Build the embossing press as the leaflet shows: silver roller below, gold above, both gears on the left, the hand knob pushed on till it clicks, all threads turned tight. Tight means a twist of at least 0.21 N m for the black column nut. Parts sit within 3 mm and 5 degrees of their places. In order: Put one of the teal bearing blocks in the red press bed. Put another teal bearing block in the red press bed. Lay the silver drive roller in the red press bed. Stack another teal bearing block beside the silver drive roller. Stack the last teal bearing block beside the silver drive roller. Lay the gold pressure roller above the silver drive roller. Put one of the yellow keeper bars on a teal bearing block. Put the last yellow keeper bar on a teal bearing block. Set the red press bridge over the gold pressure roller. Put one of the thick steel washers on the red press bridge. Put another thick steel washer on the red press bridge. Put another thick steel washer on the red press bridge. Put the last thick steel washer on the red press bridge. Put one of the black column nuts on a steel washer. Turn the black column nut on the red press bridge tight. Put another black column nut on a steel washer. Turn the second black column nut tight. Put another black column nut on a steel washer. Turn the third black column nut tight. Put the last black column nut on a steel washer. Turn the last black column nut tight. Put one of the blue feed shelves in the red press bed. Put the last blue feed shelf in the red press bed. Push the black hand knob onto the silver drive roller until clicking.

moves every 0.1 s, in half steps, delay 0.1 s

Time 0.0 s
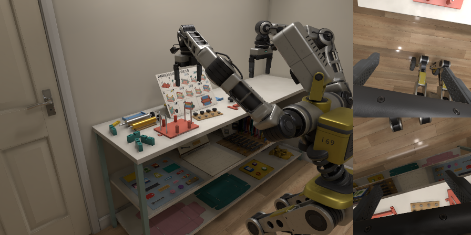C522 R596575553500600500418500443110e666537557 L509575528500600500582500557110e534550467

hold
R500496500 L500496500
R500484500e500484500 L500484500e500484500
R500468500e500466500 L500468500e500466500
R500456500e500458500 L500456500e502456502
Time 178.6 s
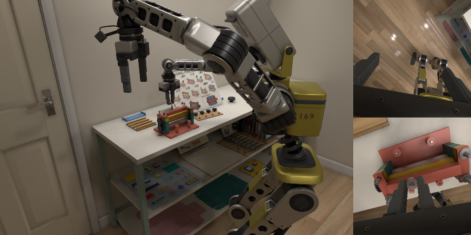C522 R482619584501600499581500559019e556571596 L467550430500600500525500597110e526524401

R434512460502490502500
R457508475
R477506489500498500500
hold
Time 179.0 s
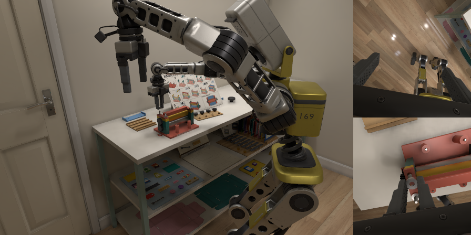C522 R470621576500600500577500564019e542571584 L467550430500600500525500597110e526524401

hold
hold
hold
hold
R500504500500500502500
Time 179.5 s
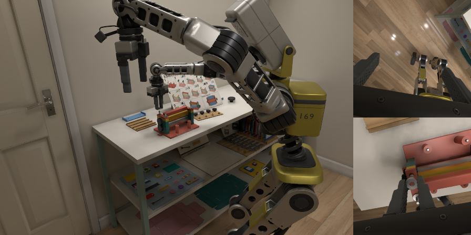C522 R469621576500600500577500564019e541571582 L467550430500600500525500597110e526524401

R500508498502500502500
R500510498
R500510500
R500510500
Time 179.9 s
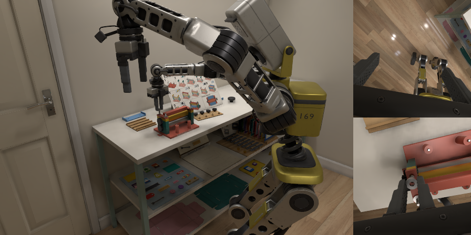C522 R469623576499600501577500564019e541572583 L467550430500600500525500597110e526524401

R500510500
R500510500
R500510502
R500512500
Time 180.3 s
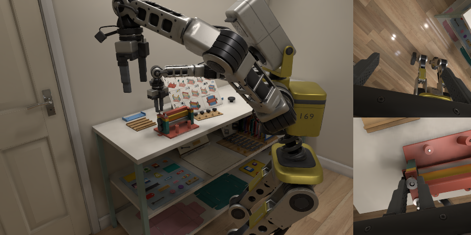C522 R469625576499600501577500564019e541573583 L467550430500600500525500597110e526524401

R500512500
R500510500
R500510500
R498508500
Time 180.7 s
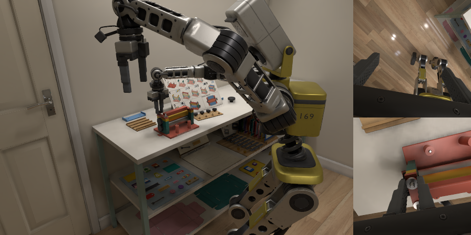C522 R469627576499600501577500564019e541574583 L467550430500600500525500597110e526524401

R498504500
R500502498
R500502496
R502502498
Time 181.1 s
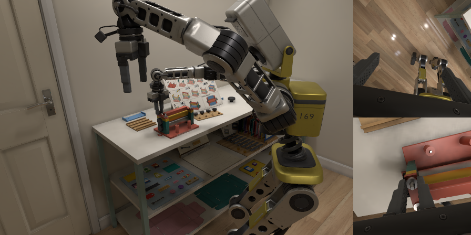C522 R469629576500600501577500564019e541575583 L467550430500600500525500597110e526524401

R504502500
R502502502
R502502502
R500502502
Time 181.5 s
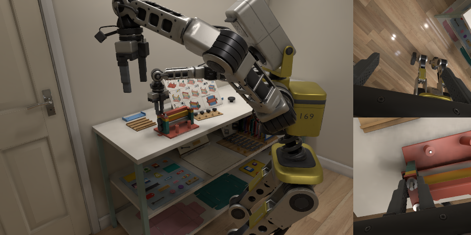C522 R469629576499600501577500564019e542575584 L467550430500600500525500597110e526524401

R498502502
hold
R500502500
hold
hold
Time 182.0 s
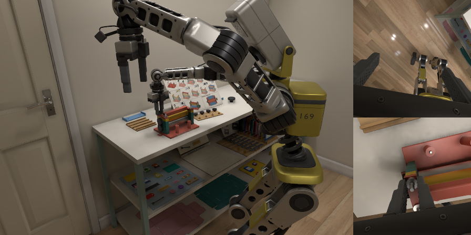C522 R469629576499600501577500564019e541575583 L467550430500600500525500597110e526524401

R500502500500500500513
hold
hold
hold
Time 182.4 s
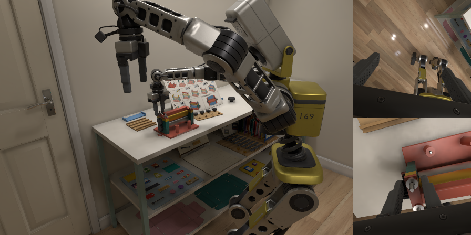C522 R469630576499600501577500564032e541575583 L467550430500600500525500597110e526524401

R500496498
R500480500
R504462502
R520448519500496500500
R542446537500490500509
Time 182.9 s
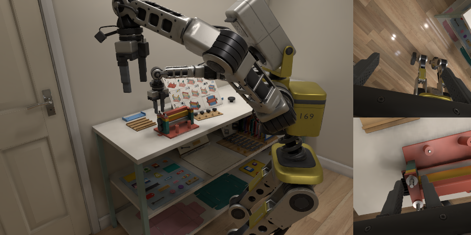C522 R470625576499600501577500564032e542573584 L467550430500600500525500597110e526524401

R565464558500486500500
R582486573500484500500
R587496579500482500500e587494561
R589498579498480500500
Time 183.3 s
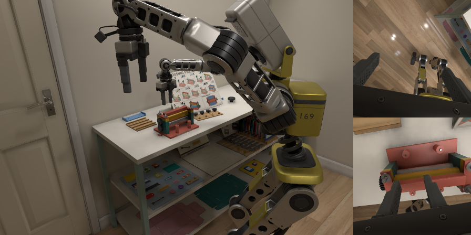C522 R480618586499600501572500570041e555571596 L467550430500600500525500597110e526524401

R589500579498478498500
R587500579500478498500
R587506579500478498500
R587514577500478498500
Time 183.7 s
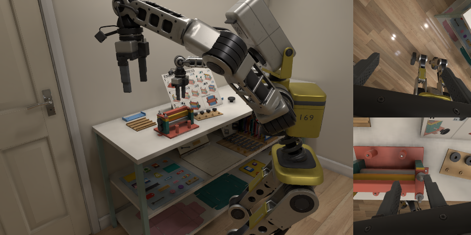C522 R500617604499600500560500580041e574571606 L467550430500600500525500597110e526525402

R585526577500478500500
R582536575500478500500
R580548572500480498500
R576556570500482498500
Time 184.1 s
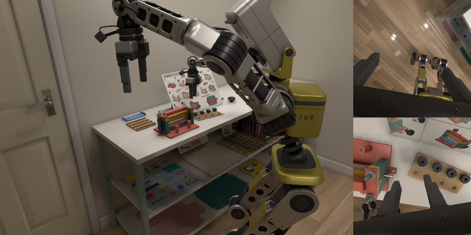C522 R519622621499600500545500589041e592574610 L467550430500600500525500597110e526525401

R569562563500484500500e548506500
R560564554500486500500
R543552540500490500500
R527536525502494500500
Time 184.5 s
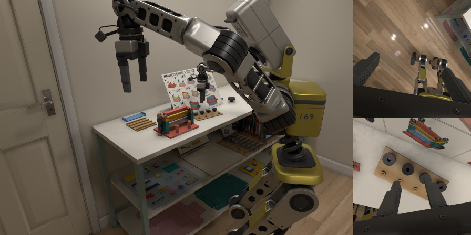C522 R536636637500600500531501595041e603576610 L467550430500600500525500597110e526524401

R513518512
hold
hold
hold
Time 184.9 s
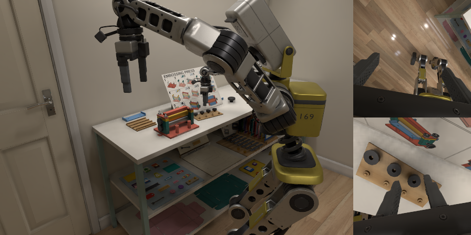C522 R540641641499600500529500596041e605577610 L467550430500600500525500597110e526524401

R508510497498498500500
R519524494
R521536493
R517540494500498498500
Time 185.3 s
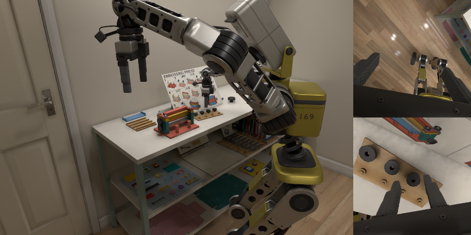C522 R542645640500600500528501596041e606577610 L467550430500600500525500597110e526524401

R510536497
R502526498500500500500
R500514500
R500504500
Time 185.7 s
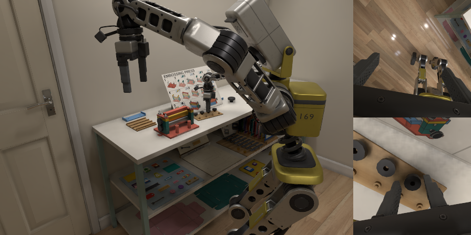C522 R544651639501600500527500596041e607578610 L467550430500600500525500597110e526524401

hold
R500500500500500500476
hold
R500500500
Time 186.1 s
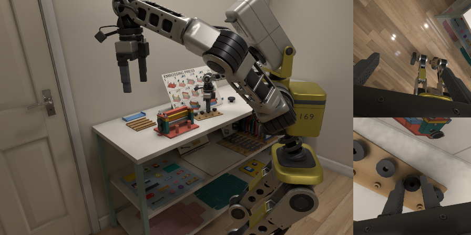C522 R544652639500600500527500596029e607578610 L467550430500600500525500597110e526524401

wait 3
R500478500500496500500
R497454496500490500500
R476434479500470500500
R452424462500446500500
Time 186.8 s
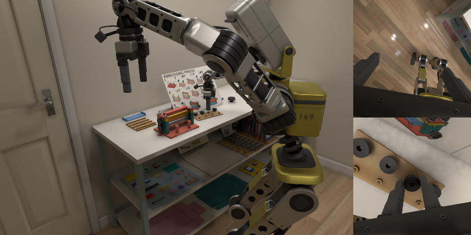C522 R544647639500600500524500597029e608578610 L467550430500600500525500597110e526524401

R436428448500432500500
R429436441500426500500
R429444441500422498500
R432450443500422498500e442484499
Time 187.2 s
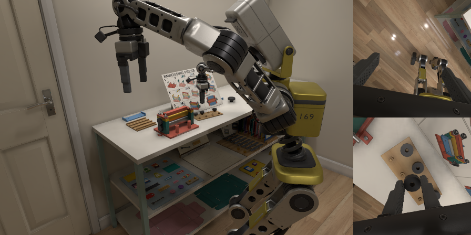C522 R531631628500600500476500597029e601576610 L467550430500600500525500597110e526524401

R434456446500424500500e442482495
R434460446500424500500e442482493
R434466446500422500500
R434470446498422500500
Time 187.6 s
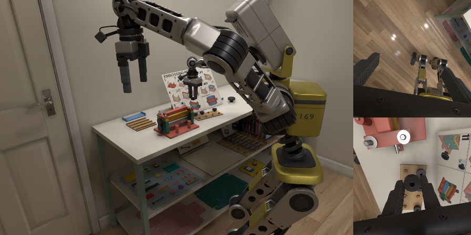C522 R517621616501600501426500567029e588573609 L467550430500600500525500597110e526524401

R432478443498424500500
R430484443500422500500
R427492441502422500500
R425498438500422502500
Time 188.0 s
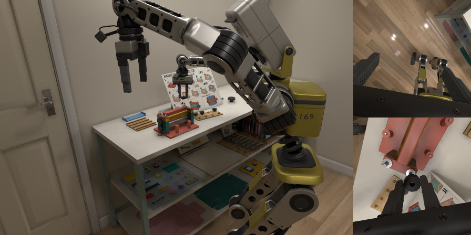C522 R502616603501600501401501513029e573571605 L467550430500600500525500597110e526524401

R421504436500422502500
R420510432500424500500
R416514429500428500500
R418516431500434502500
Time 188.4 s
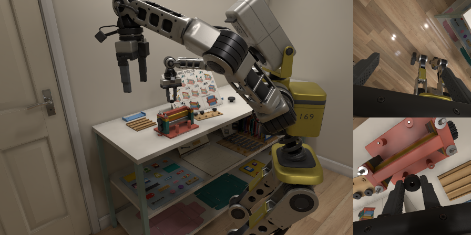C522 R485616588500600501411501455029e556570596 L467550430500600500525500597110e526524401

R434514446502450502500
R454508464502470502500
R478504483500486500500
hold
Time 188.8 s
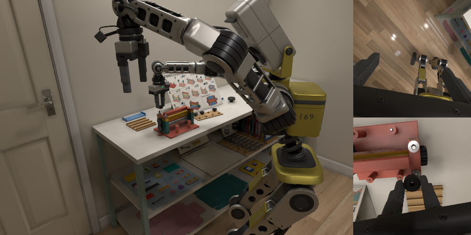C522 R470619576499600501434500425029e542571584 L467550430500600500525500597110e526524401

R500500500
hold
hold
R500504500
R500508502
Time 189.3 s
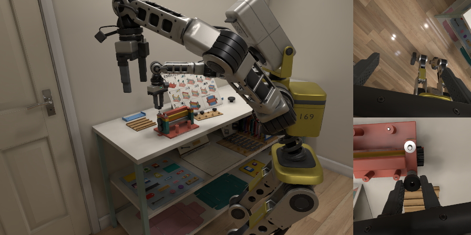C522 R469619575500600501435500424029e541571583 L467550430500600500525500597110e526524401

R502512502
R500512500
R500512500
R500510500
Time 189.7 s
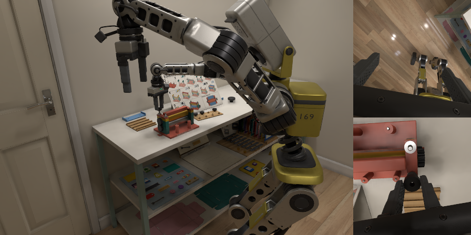C522 R469622576500600501435500424029e541572583 L467550430500600500525500597110e526524401

R500510500
R500510500
R500510500
R500510500
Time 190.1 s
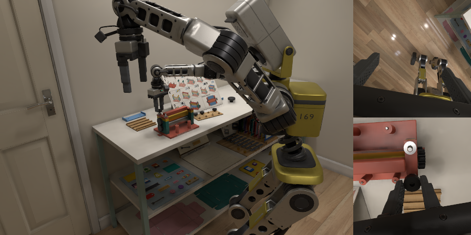C522 R469624576500600501435500424029e541573583 L467550430500600500525500597110e526524401

hold
R500502500
hold
hold
R500502500502546500500
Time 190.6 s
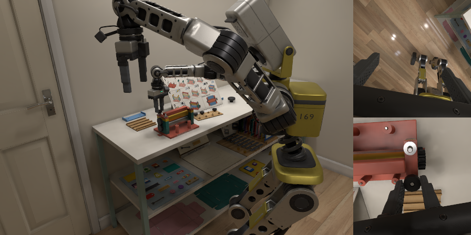C522 R469625576500600501435500424029e541574583 L467550430500600500525500597110e526524401

R500502500500592500500
R500502500500606500500
R500502500500608500500
R500502500500608500500
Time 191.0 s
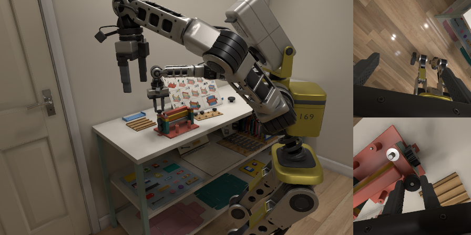C522 R469625576500600501402500479029e541574583 L467550430500600500525500597110e526524401

R500502500500608500500
R500502500500608502500
R500502500500608500500e504496500
R500502500500608500500
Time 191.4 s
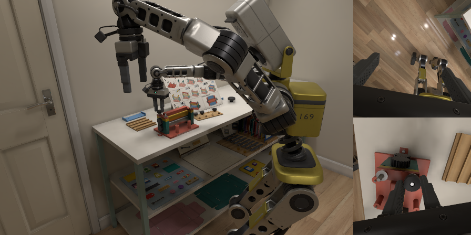C522 R469625576501600501418500557029e541574582 L467550430500600500525500597110e526524401

R500502500500608500500
R500502500500608500500
R502502500500610502500
R502502500500610502500
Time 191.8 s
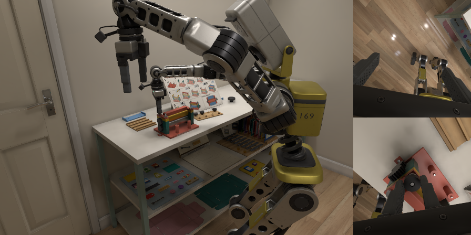C522 R469625576501600500486500599029e541573582 L467550430500600500525500597110e526523401

R502502500500608500500
R502502500500608500500
R502502500500608500500
R502502500498608500500
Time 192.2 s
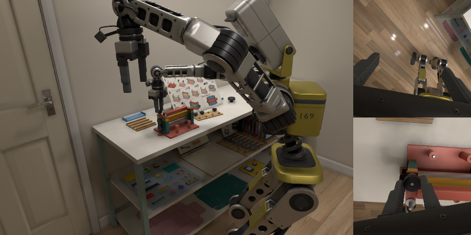C522 R469625576500600500564500577029e541574583 L467550430500600500525500597110e526523401

R500502500498608500500
R500502498498608500500e502494500
R500502498500608500500
R500502498500610502500
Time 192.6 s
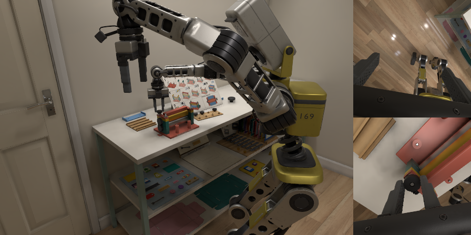C522 R469625576500600500600500505029e541573583 L467550430500600500525500597110e526524401

R500502500500610502500
R500502500498608502500
R500502500500600502500
R500502500500562500500
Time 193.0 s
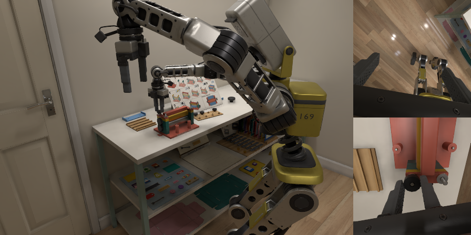C522 R469625576499600500572501430029e542573583 L467550430500600500525500597110e526524401

R500502500500522500500
hold
hold
R500502500500450500510
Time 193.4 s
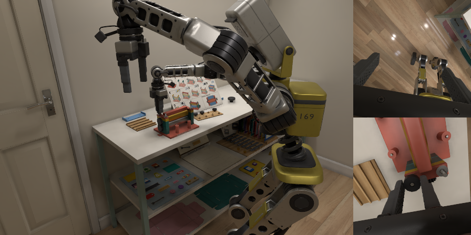C522 R469625576499600500557501418029e542573583 L467550430500600500525500597110e526524401

R500502500500400500509
R500502500500382500500
R500498500502382500500
R500498500502382500500
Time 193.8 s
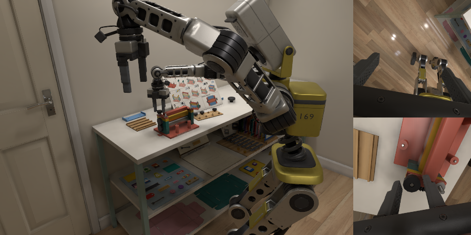C522 R470626576499600500597501475038e542573583 L467550430500600500525500597110e526524401

R498498500502382500500
R498500500502382498500
R500500500500382498500
R500500500500382500500
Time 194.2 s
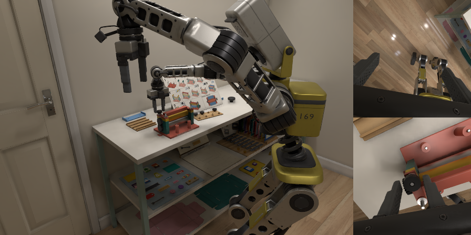C522 R469625576500600501586500551038e541573583 L467550430500600500525500597110e526524401

R500500500500382500500
R500500500500384500500
R500500500500384500500
R500500500500382500500
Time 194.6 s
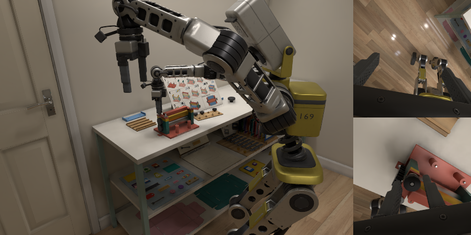C522 R469625576500600500503500600038e541574583 L467550430500600500525500597110e526524401

R500500500500382500500
R500500500500382500500
R500500500500382500500
R500500500500384500500
